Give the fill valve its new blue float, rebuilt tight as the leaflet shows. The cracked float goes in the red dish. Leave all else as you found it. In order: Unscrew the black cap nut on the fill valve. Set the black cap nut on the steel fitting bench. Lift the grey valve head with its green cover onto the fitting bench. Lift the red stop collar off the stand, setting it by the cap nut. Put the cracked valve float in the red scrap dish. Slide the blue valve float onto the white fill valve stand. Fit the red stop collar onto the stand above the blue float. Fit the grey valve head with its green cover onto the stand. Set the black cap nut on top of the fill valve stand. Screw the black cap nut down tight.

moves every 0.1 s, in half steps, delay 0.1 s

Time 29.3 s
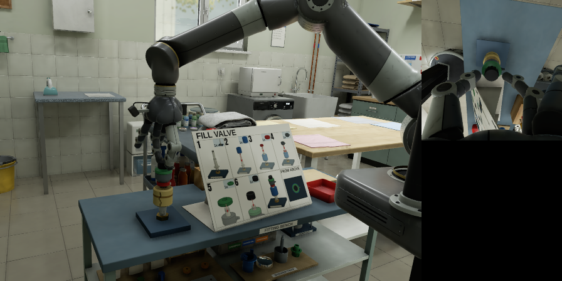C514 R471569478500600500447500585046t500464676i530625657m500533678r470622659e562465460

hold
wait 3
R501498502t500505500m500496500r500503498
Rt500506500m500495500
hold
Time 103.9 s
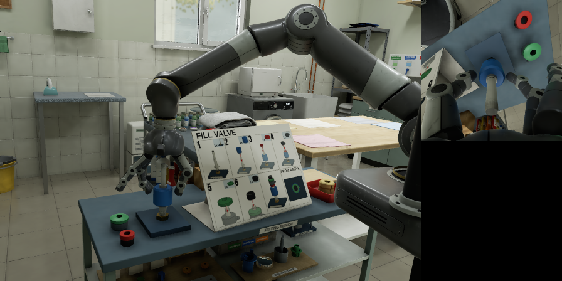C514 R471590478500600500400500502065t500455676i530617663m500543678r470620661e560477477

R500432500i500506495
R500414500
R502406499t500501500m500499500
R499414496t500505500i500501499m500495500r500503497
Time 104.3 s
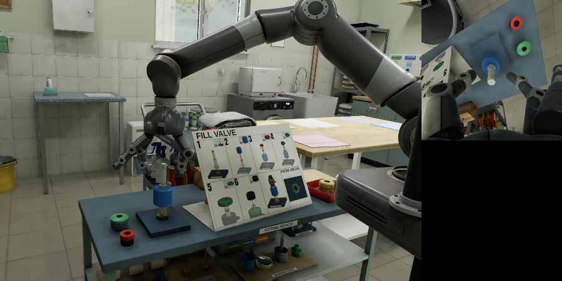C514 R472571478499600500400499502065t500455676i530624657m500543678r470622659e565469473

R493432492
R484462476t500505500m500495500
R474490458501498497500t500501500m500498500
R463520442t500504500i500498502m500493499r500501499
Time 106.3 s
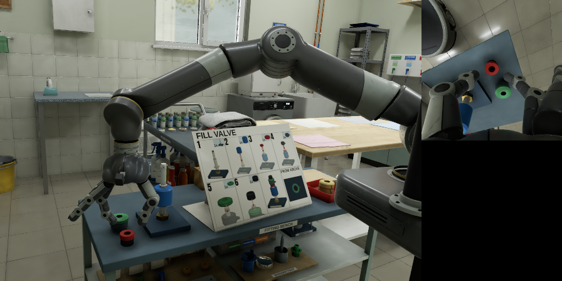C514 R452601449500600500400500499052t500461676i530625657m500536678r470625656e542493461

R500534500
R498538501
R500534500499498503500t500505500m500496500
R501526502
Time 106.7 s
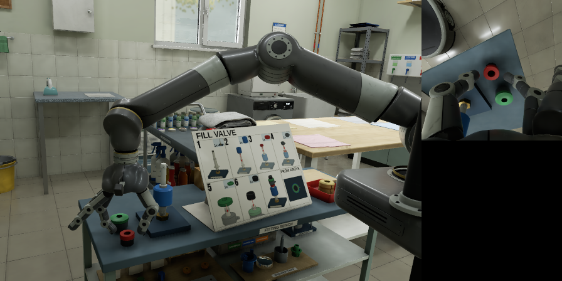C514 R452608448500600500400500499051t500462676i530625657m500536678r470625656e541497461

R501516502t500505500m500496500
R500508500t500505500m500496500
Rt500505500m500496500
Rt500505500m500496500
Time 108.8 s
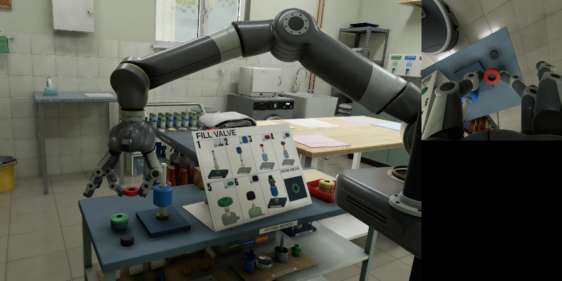C514 R456577454499600500400499499032t500472676i530600675m500527678r470600675e551480463

R540428561e547456523
R547444571499502498500e551458528
R549458575500504500500
R544476568
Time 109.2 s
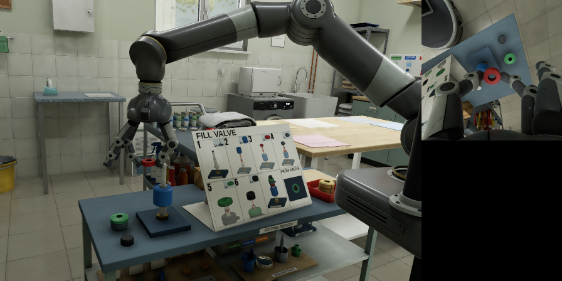C514 R466564469499600500400499502032t500472676i530600675m500527678r470600675e562470469

R536494554499502498500
R521516533
R509526516
R504518505
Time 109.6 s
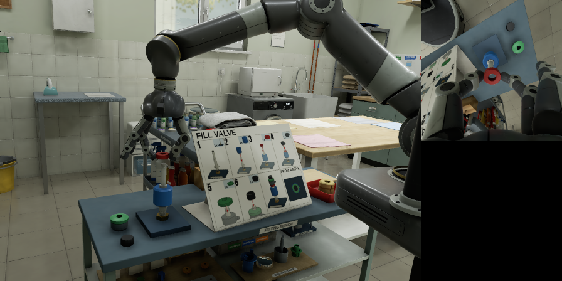C514 R471566478500600500400500502032t500472676i530600675m500527678r470600675e566468473

hold
hold
hold
hold
R502504499
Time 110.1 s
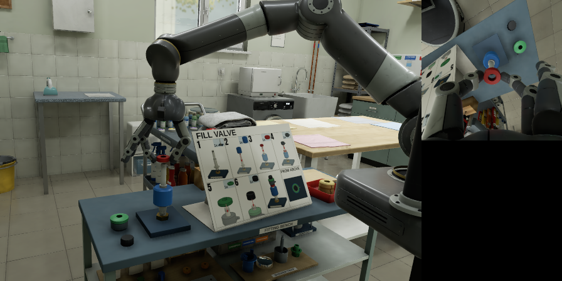C514 R471566478500600500400500502032t500472676i530600675m500527678r470600675e566468473

R504508499
R504510499
R502510499
R502510499
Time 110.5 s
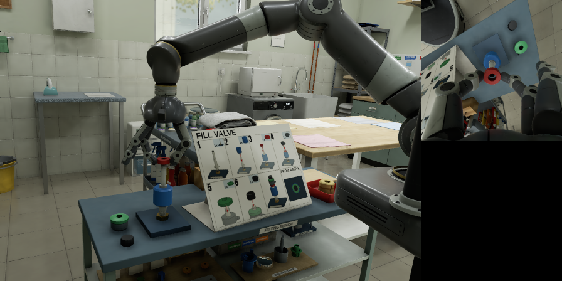C514 R472568478500600500400500502032t500472676i530600675m500527678r470600675e566468473

R500510500
R500508500
R500506500
R500504500
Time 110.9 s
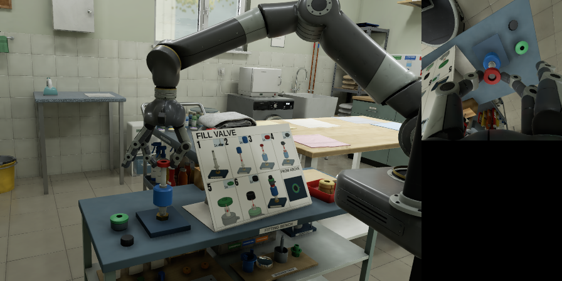C514 R472570477500600500400500502032t500472676i530600675m500527678r470600675e565469473

hold
hold
R502502499
R502514499
R500528500
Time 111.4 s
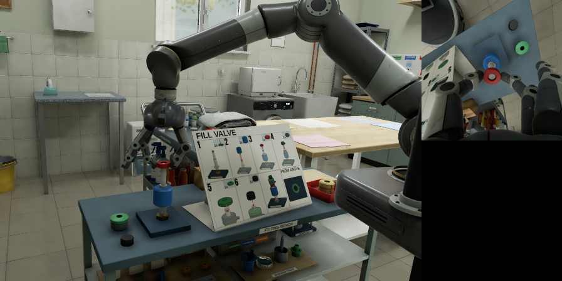C514 R472571477500600500400500502032t500472676i530600675m500527678r470600675e565470473

R500540500
R500542500
R502536499
R502530499
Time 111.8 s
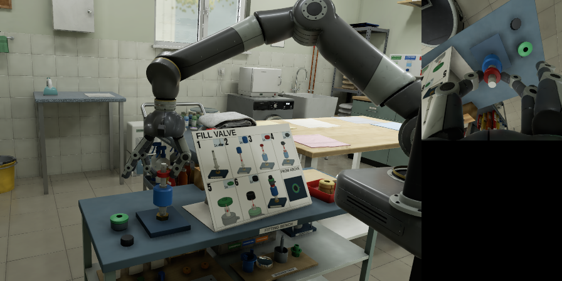C514 R472579477500600500400500502032t500472676i530600675m500527678r470600675e563472475

R500522500
R500514500
R501506502500502500500
hold
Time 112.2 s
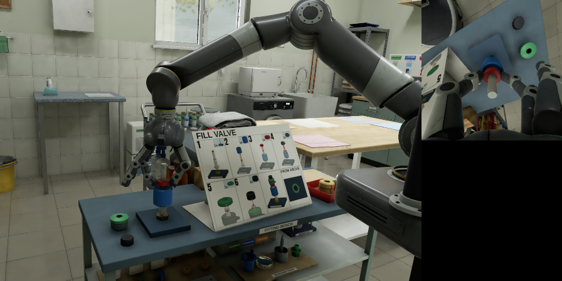C514 R472584477500600500400500503032t500472676i530600675m500527678r470599675e562474475

hold
hold
R500500500500498500500t500505499m500492498
Rt500501500m500499500
Rt500498500m500501500
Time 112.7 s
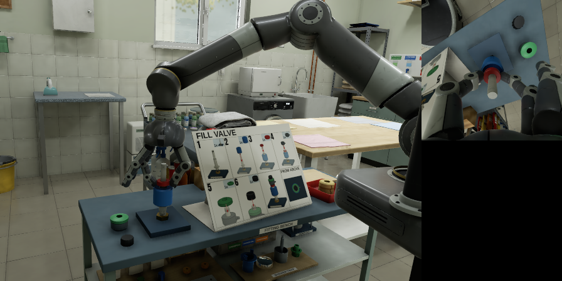C514 R472584478500600500400500502033t500471676i530600675m500528678r470600675e562474475

Rt500497500m500503500
Rt500496500m500504500
Rt500493500i500507496m500506500r500507496
Ri500514491r500514491
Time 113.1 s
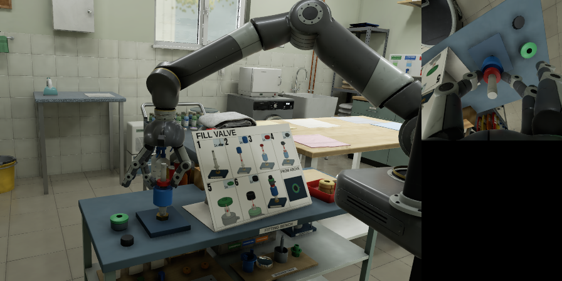C514 R472584478500600500400500502038t500469676i530600675m500530678r470600675e562474475

Ri500519487m500503500r500514491
R502496499t500496500i500517488m500503500r500513491
R502484499t500492500i500512491m500508500r500513490
R500466500i500507494r500510492
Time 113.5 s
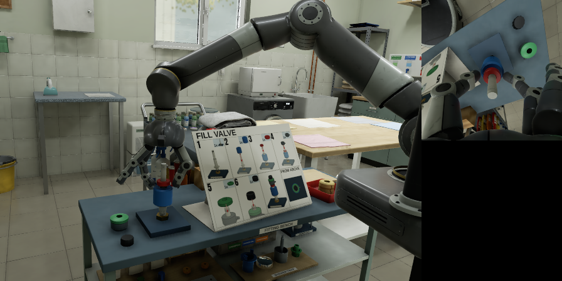C514 R472584478500600500400500502049t500463676i530617663m500535678r470614666e562474475

R500442500r500507494
R500422500
R499416498i500504497
R491422497500504500500e507486489
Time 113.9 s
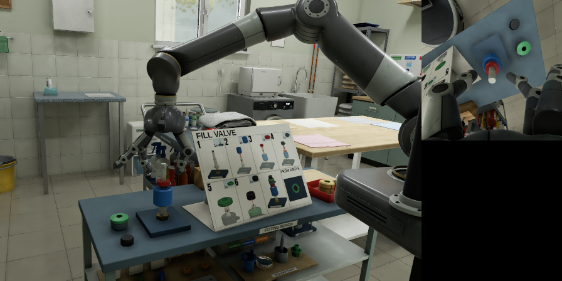C514 R472572478500600500400500502062t500456676i530621660m500542678r470624658e565469473

R472448490499512498500i500503497
R452476486499520498500r500502498
R430506476502526499500
R418528471502532499500
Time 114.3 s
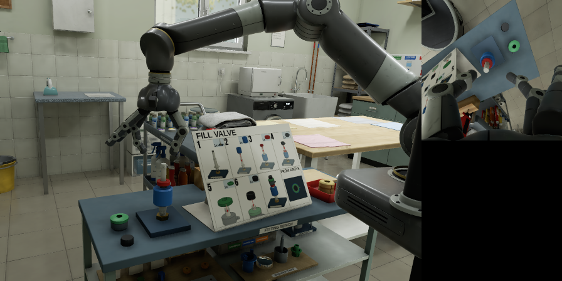C514 R464560475500600500401500514063t500456676i530625657m500542678r470623658e559473468

R420552473500532500500
R430574478500528500500
R448588483501520502500
R462598487501514502500
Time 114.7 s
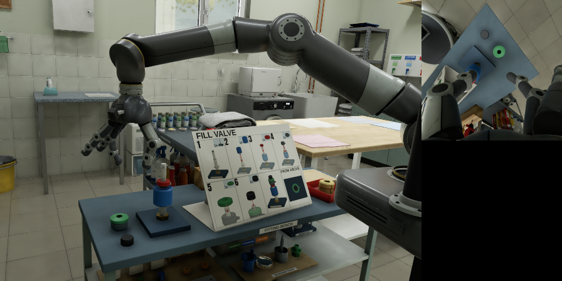C514 R449570470501600500406501534063t500456676i530625657m500542678r470623659e546488463

R475600493501510502500
R484596495501506502500
R493576498
R498550501
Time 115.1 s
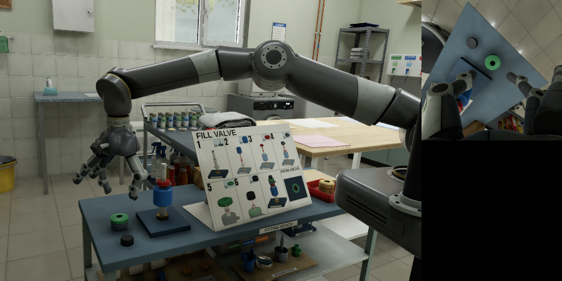C514 R443594468502600500409501542063t500456676i530625657m500543678r470623659e538504461

R501524502
hold
R500500500501500502500
hold
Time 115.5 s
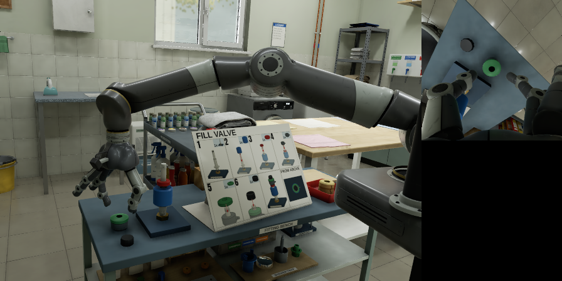C514 R442598468501600500409500542063t500456676i530625657m500543678r470623659e538505461

hold
R501514502
R500530500
R500544500
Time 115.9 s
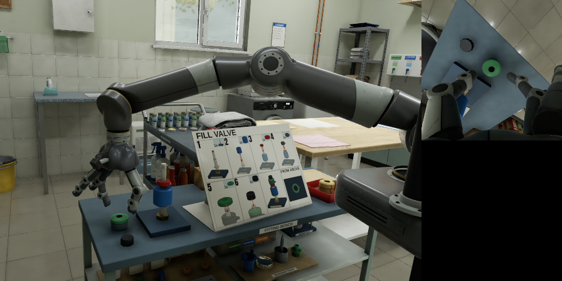C514 R443601468500600500409500542063t500456676i530625657m500543678r470623659e537507462

R500548500
R500542500e499526511
R500530500t500504500m500496500r500502498e501518510
R501520502t500505500m500495500e501510504
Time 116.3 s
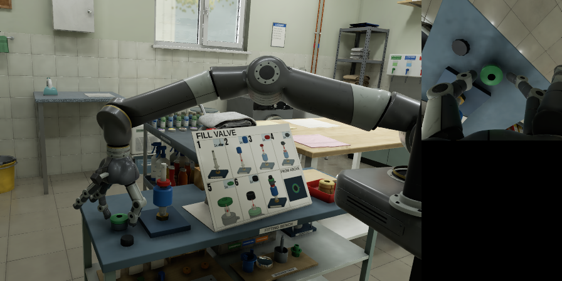C514 R442610468500600500409500542063t500456676i530625657m500542678r470623659e536512463

R500514500t500505500m500495500e499506498
Rt500505500m500495500
Rt500505500m500495500
Rt500505500m500495500
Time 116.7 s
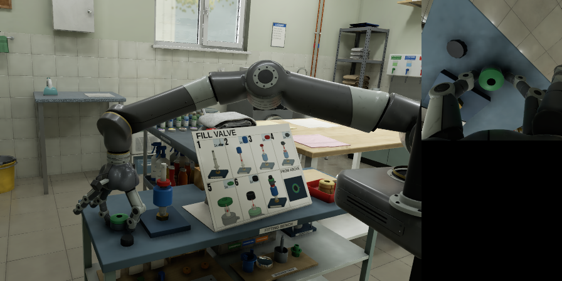C514 R442613468500600500409500542052t500461676i530625657m500537678r470622659e536513463

Rt500505500m500495500
Rt500506500m500495500
Rt500501500m500498500
Rt500504499i500497502m500493498r500501499
Rt500508497i500493506m500487496r500497502
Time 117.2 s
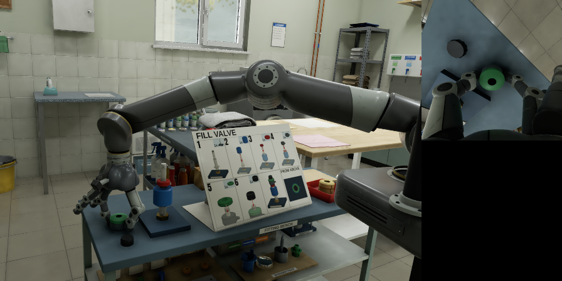C514 R442613468500600500409500542045t500465676i530624657m500533678r470622660e536513463

Rt500510497i500493506m500484495r500493505
Ri500492506m500485496r500492506
R500496500t500510498i500492506m500484496r500495504
R500484500i500492506r500498501
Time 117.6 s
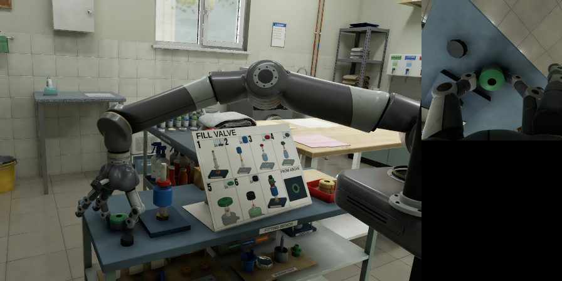C514 R442613468500600500409500542042t500466676i530615665m500532678r470609670e536513463

R502464499i500492505
R503438501i500492505r500499500
R503416501i500492505m500485496r500495503
R507402502498498501500i500492505r500493504
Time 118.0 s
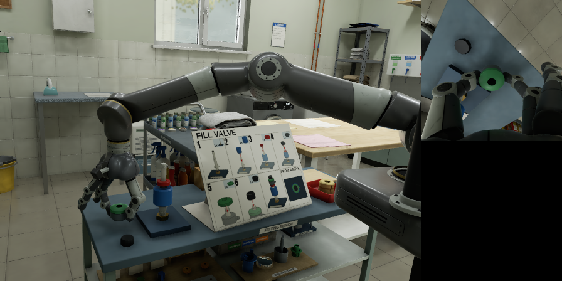C514 R442600468500600500409500542042t500466676i530605671m500532678r470608670e538505462

R513396502498496501500i500492504r500493504
R519394507500492500500
R526398509499488498500i500495502r500496502
R540404515499484498500
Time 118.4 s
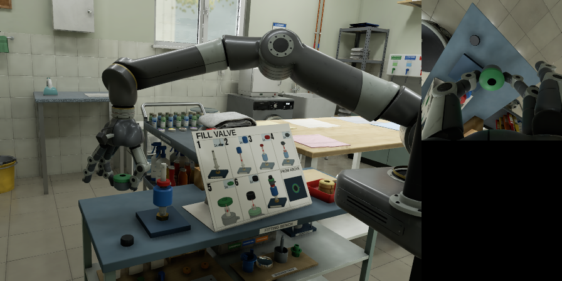C514 R446577469499600500407499536042t500466676i530597675m500532678r470601674e544491463

R557412520499480498500e553426521
R572428523499474498500i500498501r500497501e566424530
R582448529499468498500e572426530
R578472528499468498500e567440525
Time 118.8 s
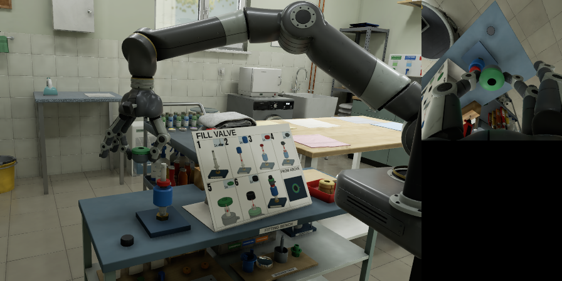C514 R461561474499600500401499517042t500466676i530595676m500532678r470597675e559473469

R565492521499474498500r500498501e553458521
R542514514501484497500
R521526508499492498500
R507520502
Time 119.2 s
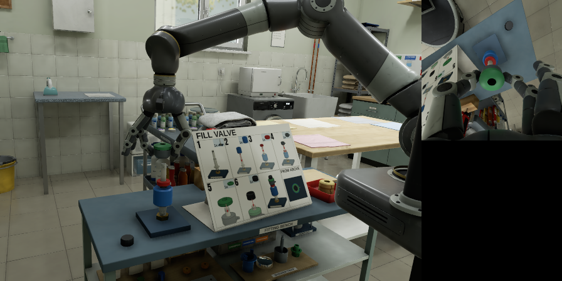C514 R471563478499600500400499503042t500466676i530595676m500532678r470595676e567467472

hold
hold
hold
hold
R502504499502500499500
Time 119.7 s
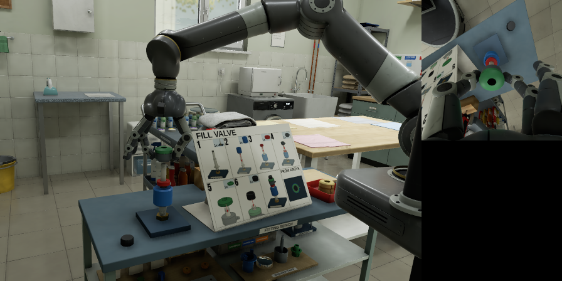C514 R471564478500600500400500503042t500466676i530595676m500532678r470595676e567468473

R504508499
R502510499
R501510502
R500510500
